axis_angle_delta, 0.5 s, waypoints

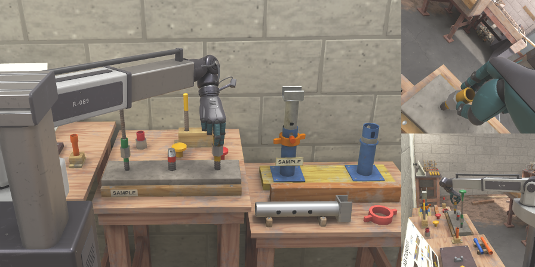R 495 -486 918, 0 1 -100, -98 -18 0, 23, tips 16 28 122, 24 66 123, 6 67 123, -8 28 67, -17 30 58. Base. Camera -829 -454 1566, 90 1 -43, 1 -100 -2

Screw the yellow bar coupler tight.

position: -0.1 0.0 0.1; rotation: 0.01 0.00 1.00 60.4; gripper: 3.1; thumb: -0.1 -0.3 0.0; index: 0.0 0.5 0.0; middle: 0.0 0.3 0.0; ring: -0.1 0.1 0.5; little: 0.0 0.1 0.8
base: 0.0 0.0 0.0
